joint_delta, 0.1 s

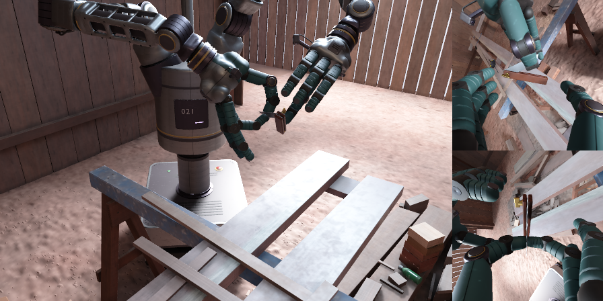R joints 25 70 67 92 124 -42 -62, 754 222 988, 11 73 -67, 40 -65 -65, 0, tips 0 -14 206, 37 125 232, 0 8 209, -37 124 232. L joints 29 26 6 100 42 46 -75, 758 292 1023, 43 -63 -65, -79 8 -61, 168, tips 0 102 232, 37 -94 235, 0 -95 235, -37 -95 235. Torso joints 21. Camera 1734 5 1393, -89 9 -45, 10 100 0

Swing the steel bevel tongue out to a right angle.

R500500500501499501500500t500513492i500500500m500478486r500500500 L496497485511516500570483t500493500i500512500m500512500r500512500
